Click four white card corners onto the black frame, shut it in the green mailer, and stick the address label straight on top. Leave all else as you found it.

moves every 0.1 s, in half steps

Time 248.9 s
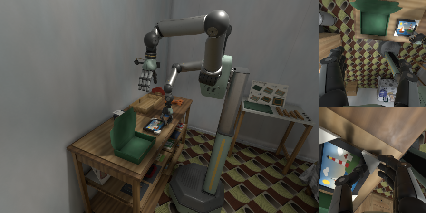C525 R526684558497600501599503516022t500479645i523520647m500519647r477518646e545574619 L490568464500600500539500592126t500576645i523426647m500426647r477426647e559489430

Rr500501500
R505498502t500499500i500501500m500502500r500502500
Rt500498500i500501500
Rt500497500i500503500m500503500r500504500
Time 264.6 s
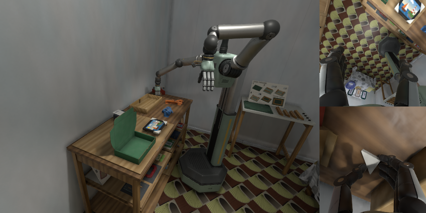C525 R501694733498600505526505404026t500477645i523522646m500521647r477521647e562578712 L571568479500600500488500599126t500576645i523426647m500426647r477426647e647489484

Rt500506500i500494501m500494500r500494500
Rt500502500i500499500
Rt500502498m500499499r500501499
hold
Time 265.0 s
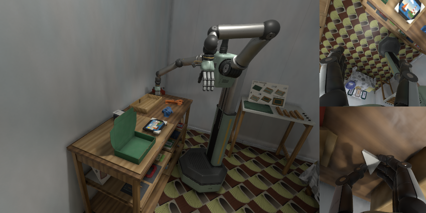C525 R501694733498600505526505404022t500479645i523521647m500519647r477517646e562578712 L571568479500600500488500599126t500576645i523426647m500426647r477426647e647489484

hold
Rt500502499
hold
hold
R502490499
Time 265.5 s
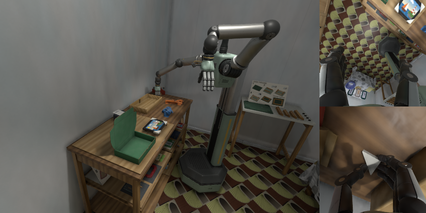C525 R501694733498600505526505404022t500479645i523521647m500519647r477518646e562578712 L571568479500600500488500599126t500576645i523426647m500426647r477426647e647489484

R502482499
R502472499
R504462500
R504454500
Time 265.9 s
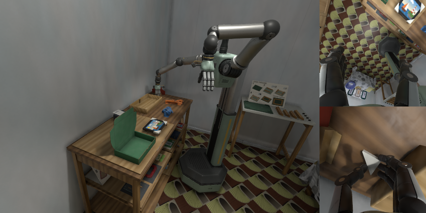C525 R501689733498600505526506404022t500479645i523521647m500519647r477518646e563574716 L571568479500600500488500599126t500576645i523426647m500426647r477426647e647489484

R503456501
R502470499
hold
hold
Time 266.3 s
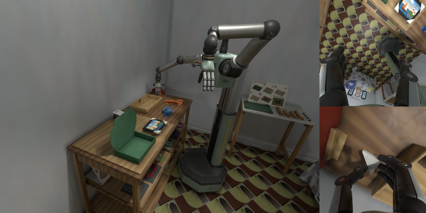C525 R501683733498600505526506404022t500479645i523521647m500519647r477518646e565570718 L571568479500600500488500599126t500576645i523426647m500426647r477426647e647489484

hold
R503468494500506500500
R505438484500512500500
R509424457500524500500
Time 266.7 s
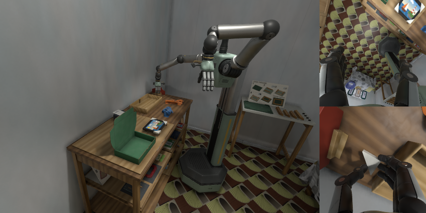C525 R501677732498600505522506403022t500479645i523521647m500519647r477518646e567567721 L571568480500600500488500599126t500576645i523426647m500426647r477426647e647489484

R513428427500534500500e511464517
R513444402500538500500e506472506
R515470388499538498500e492492493
R514488379499540498500e482504483
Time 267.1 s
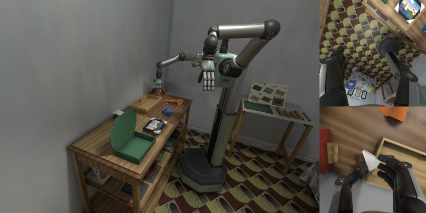C525 R504665713500600506496506400022t500479645i523521647m500519647r477518646e569561723 L571568479500600500488500599126t500576645i523426647m500426647r477426647e647489484

R515496381500540500500e477508478
R515498381498540501500e471508472
R518500386497536499500e466510466
R514498408497526499500
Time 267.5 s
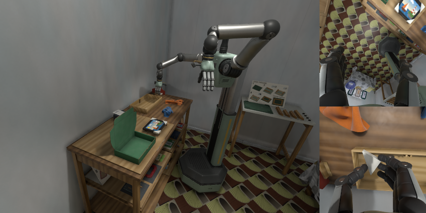C525 R507665688501600505468505405022t500479645i523521647m500519647r477518646e563563718 L571568479500600500488500599126t500576645i523426647m500426647r477426647e647489484

R512500433500516500500
R507500467500508500500
R502500487
R501498502
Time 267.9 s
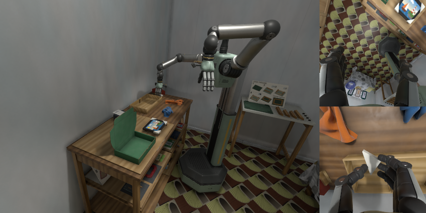C525 R508665678502600505461506408022t500479645i523521647m500519647r477518646e560564715 L571568479500600500488500599126t500576645i523426647m500426647r477426647e647489484

hold
hold
hold
B500501499
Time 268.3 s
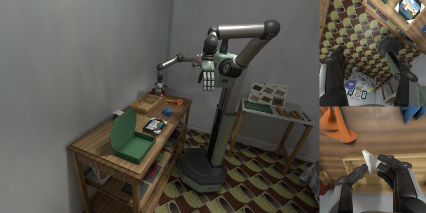C525 R508665678502600505461505408022t500479645i523521647m500519647r477518646e560564715 L571568479500600500488500599126t500576645i523426647m500426647r477426647e647489484

B501505498
B503511496
B505517493
B506523491
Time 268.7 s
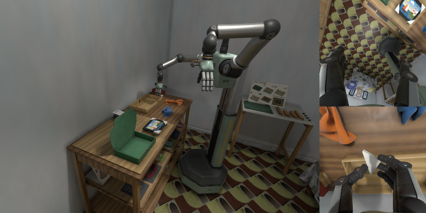C525 R509665676502600505459505409022t500479645i523521647m500519647r477518646e561564712 L568568476500600499490501599126t500576645i523426647m500426647r477426647e645489480

B508529489
B510534487
B511539484
B512543483
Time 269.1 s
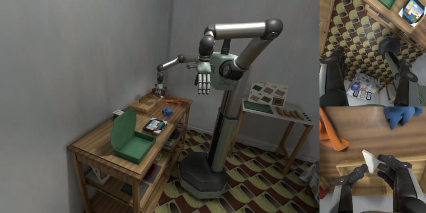C525 R509665665502600505456505411022t500479645i523521647m500519647r477518646e563564700 L560568463500600500494500600126t500576645i523426647m500426647r477426647e638489465

B513548481
B515553479
B516556477
B517560476
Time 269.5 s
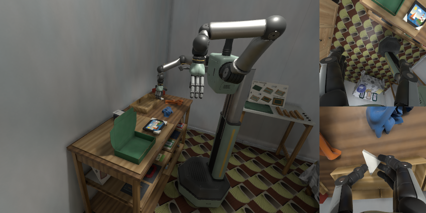C525 R510665651502600505450505414022t500479645i523521647m500519647r477518646e566564683 L548568445500600499500501600126t500576645i523426647m500426647r477426647e626489443

B518562476
B519564474
B520568472
B519568473
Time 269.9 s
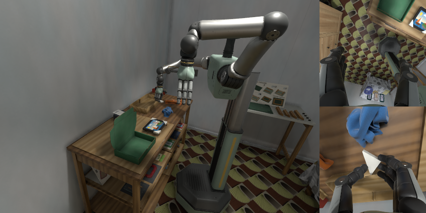C525 R509665632503600504443505418022t500479645i523521647m500519647r477518646e567564660 L530568425500600500508500600126t500576645i523426647m500426647r477426647e608489417

B520571472
B520570472
B521572471
B521570472
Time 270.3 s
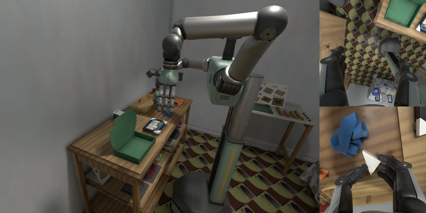C525 R506665613503600504436505423022t500479645i523521647m500519647r477518646e567564636 L510568404500600500517500599126t500576645i523426647m500426647r477426647e587489390

B521570472
B520570472
B519567473
B519565474
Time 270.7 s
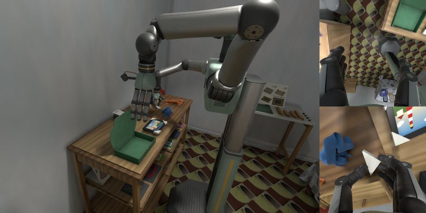C525 R502665594504600504430505429022t500479645i523521647m500519647r477518646e564564612 L488568385500600500525500597126t500576645i523426647m500426647r477426647e564489365

B518562475
B517560476
B516557477
B515552479
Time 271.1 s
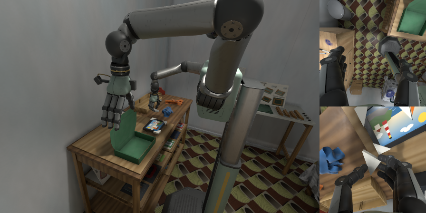C525 R497665578504600504425505434022t500479645i523521647m500519647r477518646e561564591 L468568371500600500532500595126t500576645i523426647m500426647r477426647e542489345

B514548481
B512543483
B510539485
B509533487
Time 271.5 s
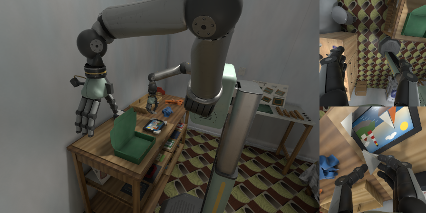C525 R493665567504600504422506438022t500479645i523521647m500519647r477518646e557564576 L454568362500600500536500593126t500576645i523426647m500426647r477426647e525489331

B508528489
B506522491
B504517493
B503511495
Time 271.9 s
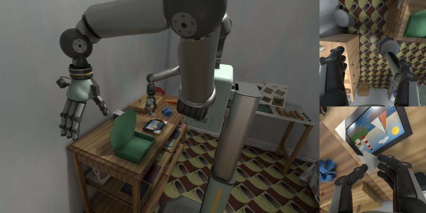C525 R491665562504600504420506440022t500479645i523521647m500519647r477518646e555564569 L447568358500600500539500592126t500576645i523426647m500426647r477426647e516489325

B502506497
hold
hold
hold
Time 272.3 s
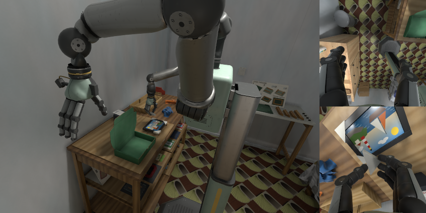C525 R491665562504600503420505440022t500479645i523521647m500519647r477518646e554564567 L446568358500600500539500592126t500576645i523426647m500426647r477426647e515489324

hold
R501498497
hold
hold
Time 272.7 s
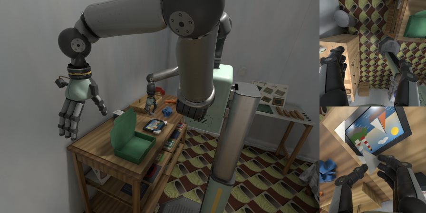C525 R491665562504600503420505440022t500479645i523521647m500519647r477518646e554564567 L446568358500600500539500592126t500576645i523426647m500426647r477426647e515489324

hold
R490498473500508500500
R477500444498518501500
R463504418496528500500e446500479
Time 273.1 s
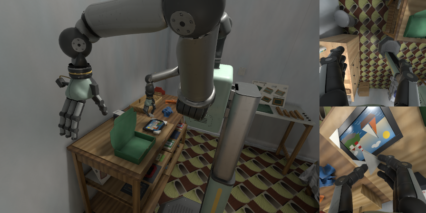C525 R487665554504600502415505447022t500479645i523521647m500519647r477518646e551565566 L446568358500600500539500592126t500576645i523426647m500426647r477426647e515489324

R458512405496536500500e437504472
R457530403496542502500e440520469
R465552419496542502500
R479560448496532502500
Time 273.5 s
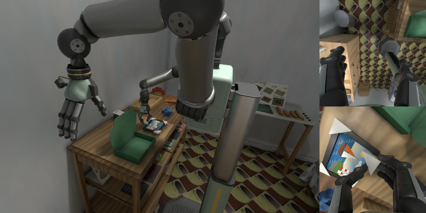C525 R478674535504600498403503474022t500479645i523521647m500519647r477518646e539569560 L446568358500600500539500592126t500576645i523426647m500426647r477426647e515489324

R492552477496520502500
R502532495
hold
hold
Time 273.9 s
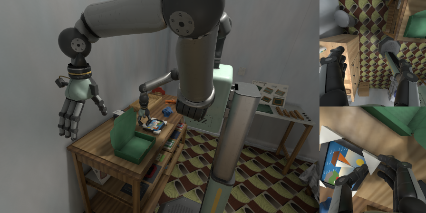C525 R478680534503600497402503480022t500479645i523521647m500519647r477518646e537574558 L446568358500600500539500592126t500576645i523426647m500426647r477426647e515489324

hold
R500502500
R499508503
R499516503
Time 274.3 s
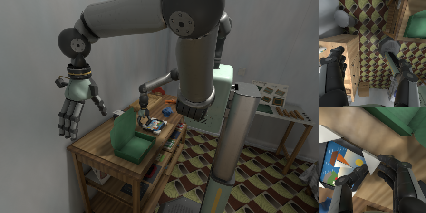C525 R477681534503600497402503480022t500479645i523521647m500519647r477518646e537574557 L446568358500600500539500592126t500576645i523426647m500426647r477426647e515489324

R499518503499500503500
R501514502
R504510503
R505506502
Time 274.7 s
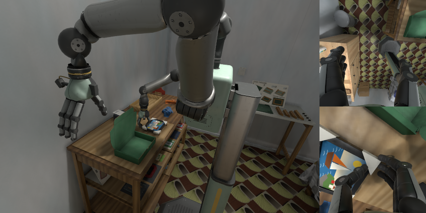C525 R477684534502600497402501480022t500479645i523521647m500519647r477518646e537576557 L446568358500600500539500592126t500576645i523426647m500426647r477426647e515489324

R507504501
R508502502
R508500502
R507500501
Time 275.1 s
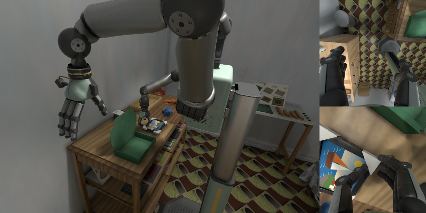C525 R478685535502600497402501480022t500479645i523521647m500519647r477518646e538577557 L446568358500600500539500592126t500576645i523426647m500426647r477426647e515489324

Rt500501500
Ri500499500m500499500
R500498500t500499500i500501500m500501500
Rr500501500
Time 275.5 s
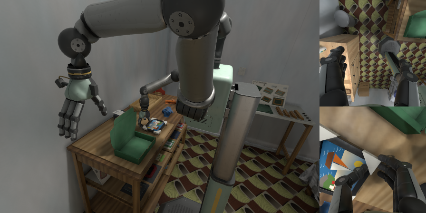C525 R478685535502600497402501480023t500479645i523522647m500520647r477518646e538577558 L446568358500600500539500592126t500576645i523426647m500426647r477426647e515489324

R500496500t500499500i500501500m500501500r500502500
Rt500498500i500502500m500501500
Rt500497500i500503500m500503500r500503500
hold
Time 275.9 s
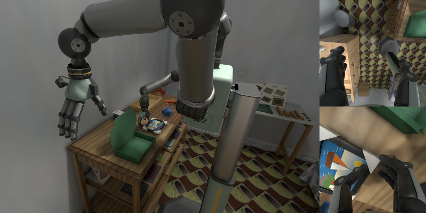C525 R478684535502600497402501480027t500477645i523524647m500522647r477520646e538577557 L446568358500600500539500592126t500576645i523426647m500426647r477426647e515489324

Ri500501500m500503500r500503500
hold
Ri500499499r500502500
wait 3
R503492501t500498500i500501500m500501499r500502500
R505484502
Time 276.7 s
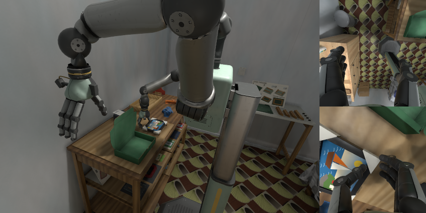C525 R478684535502600497402501480031t500475645i523524646m500524647r477523646e538576558 L446568358500600500539500592126t500576645i523426647m500426647r477426647e515489324

R512480505501492502500
R520484507504482503500
R524492512504476503500
R524502512504476503500
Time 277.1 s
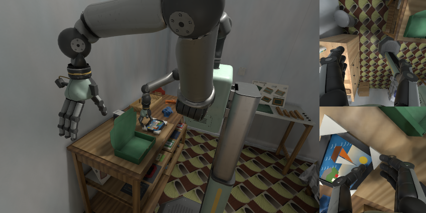C525 R481681536501600499405500469033t500474645i523524646m500525646r477525646e542574560 L446568358500600500539500592126t500576645i523426647m500426647r477426647e515489324

R518510508504486503500
R511514503
R505514502
R503516501500500500500
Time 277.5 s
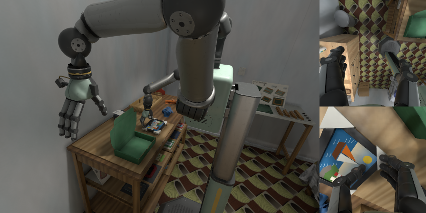C525 R484683537500600500407500463032t500474645i523524646m500524646r477525646e544575561 L446568358500600500539500592126t500576645i523426647m500426647r477426647e515489324

R503520501i500501501m500501501
R505524502i500502502
R507526501
R508530502i500505503m500505503
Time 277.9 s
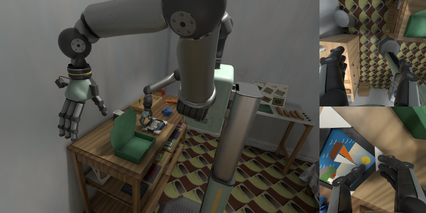C525 R483684537498600499407498463029t500474645i523520644m500521644r477525646e544575561 L446568357500600500539500592126t500576645i523426647m500426647r477426647e514489324

Ri500507504m500506504
Ri500509505m500508505
Ri500510505m500510505
R514530504i500512505m500511505
R514526504i500513505m500512505
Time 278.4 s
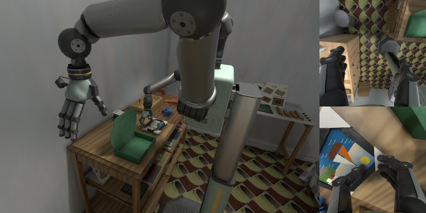C525 R482684537497600499407497463028t500474645i523519644m500519644r477525646e544576561 L446568357500600500539500592126t500576645i523426647m500426647r477426647e514489324

R514504504i500514505m500513505e489494497
R513480502503498494500t500498500i500516505m500515505r500502500
R511468494503484496500i500515503m500514503
R515464485504468498500i500502500m500503500
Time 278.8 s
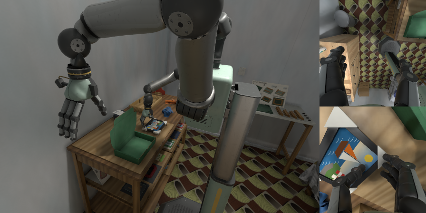C525 R484681537500600499409499458043t500473645i523534649m500533650r477526646e544573562 L446568358500600500539500592126t500576645i523426647m500426647r477426647e514489324

R528470476504450498500i500494498m500495498
R539478470503434496500i500492497m500493497
R541486467503426496500m500494498
R541494467504426498500i500497499e498486501
